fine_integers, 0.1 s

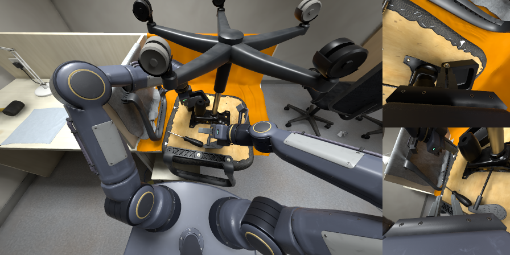R 338 3 220, 36 74 -56, 41 -67 -62, 24. L 550 121 156, 24 -7 -97, 89 41 19, 4. Base. Head 9 54. Camera 44 11 649, 57 9 -81, 15 -99 0
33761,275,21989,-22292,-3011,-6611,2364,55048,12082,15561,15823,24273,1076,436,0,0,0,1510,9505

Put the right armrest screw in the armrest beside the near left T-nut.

33761,266,21984,-22295,-3009,-6616,2364,52692,13055,15785,10862,26135,332,31,16,2,0,1495,9506
